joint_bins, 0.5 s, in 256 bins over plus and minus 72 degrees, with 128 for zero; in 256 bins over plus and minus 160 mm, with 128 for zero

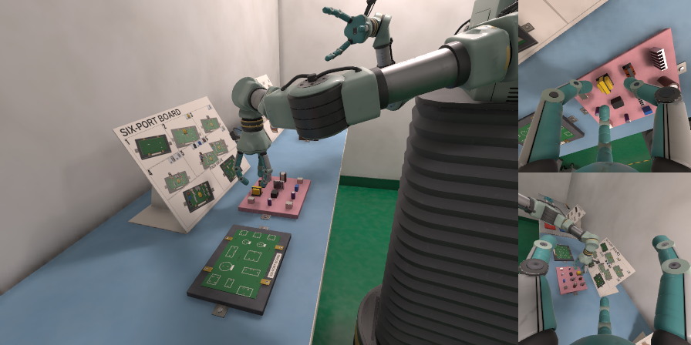R joints 39 34 7 130 120 -87 115, 445 -148 440, 43 90 -7, 90 -43 -6, 142, tips 0 -82 147, 71 41 147, -71 41 147. L joints 72 30 -78 74 -140 108 -74, 585 204 67, 0 0 -100, 13 -99 0, 50, tips 0 40 147, 25 -15 147, -25 -15 147. Torso joints 410. Base. Camera 242 839 420, 42 -80 -42, -90 -44 -6

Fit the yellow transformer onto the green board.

128 128 128 128 128 128 128 255 128 128 128 128 128 128 128 128 128 128 128 128 128 128 128 128 62 128 121 128 127 128 128 129 129 128 128 128 128 128
